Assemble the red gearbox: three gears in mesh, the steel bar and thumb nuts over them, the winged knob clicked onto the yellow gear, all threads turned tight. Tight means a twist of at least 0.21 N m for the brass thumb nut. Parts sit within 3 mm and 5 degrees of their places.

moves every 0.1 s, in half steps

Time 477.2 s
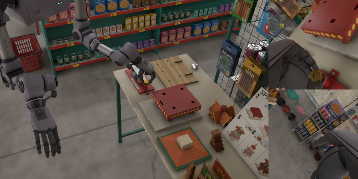C542 R426696397495594467561477425096t515488623i526605624m505606625r484606622l460602603e367693485 L522745544500600501401500513020t516471624i522436625m505437625r489460564l473462558e429694590

L498500498498548500500t499487497i499508498m500508497r500500497
L498500500500544500500i499509498m500509497r500499497l500500498
L498500500500544500500t499485496l500500498
L498500500500546502500t499484495m500510496r500499498
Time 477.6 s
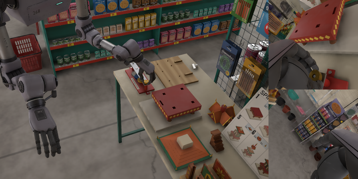C542 R426696397495594467561477425096t515488623i526605624m505606625r484606622l460602603e367693485 L522745543501600501410500543019t517471624i522436625m505437625r489459560l473462555e431694598

L498500500500546502500i499509497m500511495r500499498l500499498
L498500502500544500500t498482494i499510497
L498500502498544500500
L498500502498546502500t498481493i499511496m500512495l500499499
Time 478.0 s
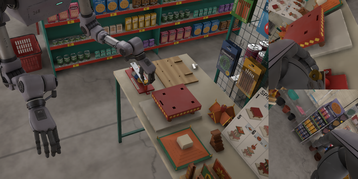C542 R426696397495594467561477425096t515488623i526605624m505606625r484606622l460602603e367693485 L522745544500600500428500569018t518470624i522436625m505437625r488458559l473461553e437692606

L498500502500546502500t497480493i499512496r500500499
L498500502500544500500t497479492m500513494
L498500500500532500500
L498500502500522500500t496477491i499514495m500514493r500499499l500500499
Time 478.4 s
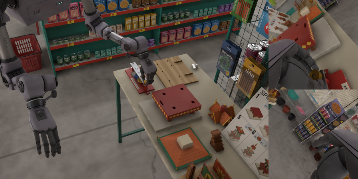C542 R427696397495594467561477425096t515488623i526605624m505606625r484606622l460602603e367693485 L522745544501600500448500586018t519470624i522436625m505438625r488458558l472460553e444690612

L498500502500518502500
L498500502500516502500t495475490i499515495m500515493r500499499
L498500502500516502500
L498500502500516500500
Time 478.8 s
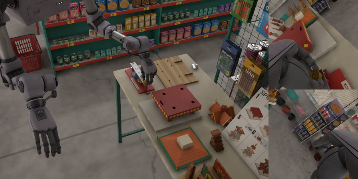C542 R426696397495594467561477425096t515488623i526605624m505606625r484606622l460602603e367693485 L522745544500600500458500591018t519470624i522436625m505438625r488457557l472460552e447689613

Lt494474490r500500499l500499499
hold
L498500500500500500500t493474490
hold
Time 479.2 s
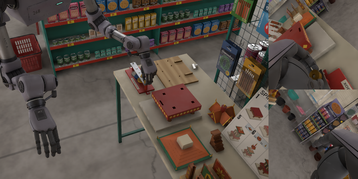C542 R426696397495594467561477425096t515488623i526605624m505606625r484606622l460602603e367693485 L522745544501600499459501591018t519470624i522436625m505438625r488457556l472459551e448689614

hold
Lt493474490
L500500502
Lt494483494i499510497m500510496
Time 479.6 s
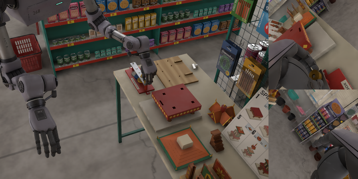C542 R426696397495594467561477425096t515488623i526605624m505606625r484606622l460602603e367693485 L522745544500600499459501591018t518470624i522436625m505437625r488457556l472459551e448689614

Lt499496499i500502499m500503499
Lt501500500i500499500m500499500
Lt500501500
Li500499500
Lt499501500m500500499
Lt499504500i500497500m500497500
